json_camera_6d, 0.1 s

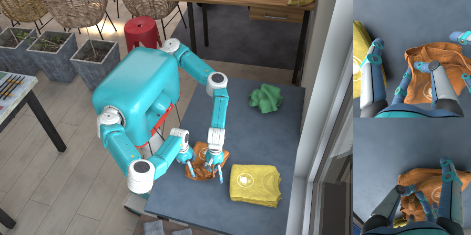R 48 215 1565, 18 63 76, 91 -40 12, 1, tips 0 3 120, 75 0 122, 0 18 120, -75 0 122. L 170 238 1528, 2 75 66, -93 25 -25, 0, tips 0 14 121, 75 0 122, 0 0 123, -78 0 121. Base. Camera 1369, -12 -66 -74
{"right": {"position": [0.048, 0.215, 1.565], "rotation": [-0.379, -0.668, 0.641, 0.908, -0.401, 0.120], "gripper": 0.001, "thumb": [0.000, 0.003, 0.120], "index": [0.075, 0.000, 0.122], "middle": [0.000, 0.018, 0.120], "ring": [-0.075, 0.000, 0.122]}, "left": {"position": [0.170, 0.238, 1.528], "rotation": [0.359, 0.613, -0.704, -0.933, 0.253, -0.255], "gripper": 0.000, "thumb": [0.000, 0.014, 0.121], "index": [0.075, 0.000, 0.122], "middle": [0.000, 0.000, 0.123], "ring": [-0.078, 0.000, 0.121]}, "base": [0.000, 0.000, 0.000]}

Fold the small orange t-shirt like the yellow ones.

{"right": {"position": [0.048, 0.213, 1.564], "rotation": [-0.378, -0.668, 0.641, 0.910, -0.396, 0.124], "gripper": 0.000, "thumb": [0.000, 0.027, 0.098], "index": [0.075, 0.000, 0.122], "middle": [0.000, -0.018, 0.092], "ring": [-0.076, 0.000, 0.122]}, "left": {"position": [0.170, 0.235, 1.526], "rotation": [0.359, 0.614, -0.703, -0.933, 0.257, -0.252], "gripper": 0.000, "thumb": [0.000, -0.015, 0.100], "index": [0.075, 0.000, 0.122], "middle": [0.000, 0.038, 0.079], "ring": [-0.075, 0.000, 0.122]}, "base": [0.000, 0.000, 0.000]}
